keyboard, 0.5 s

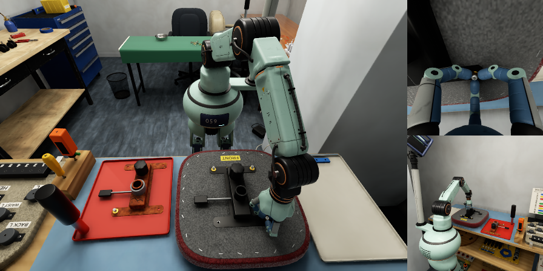R 204 600 261, -1 100 -1, 81 0 -59, 13, tips 0 -15 133, 13 7 132, -12 7 132. Base. Camera 679, 1 68 73, 100 -1 0

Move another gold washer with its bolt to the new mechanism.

> d1 f9 w1 x13
